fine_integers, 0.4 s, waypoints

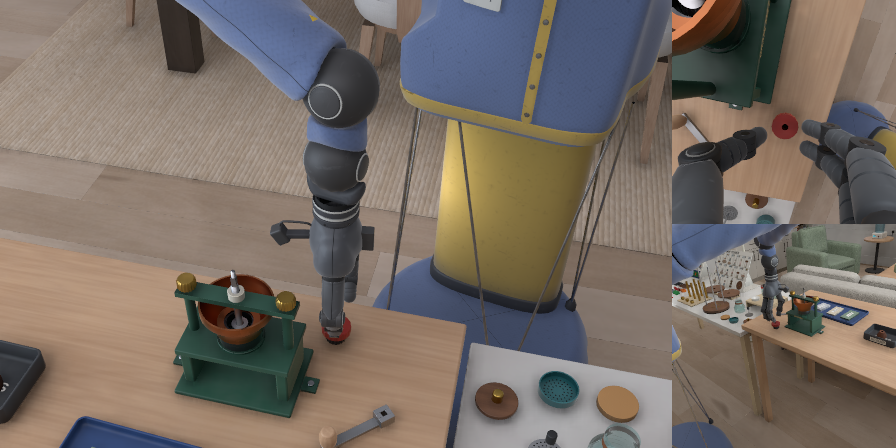R 631 -94 73, 0 0 -100, -94 -33 0, 43, tips 0 -34 176, 15 32 178, -15 32 178. Camera 1332 227 925, -68 -31 -67, -41 91 0
63133,-9427,7349,25581,-18192,-42,4333,0,-3363,17648,1517,3212,17771,-1517,3229,17799

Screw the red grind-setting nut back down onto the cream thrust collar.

63228,-9445,3640,25581,-18201,-60,4343,0,-3374,17645,1517,3222,17764,-1517,3247,17777
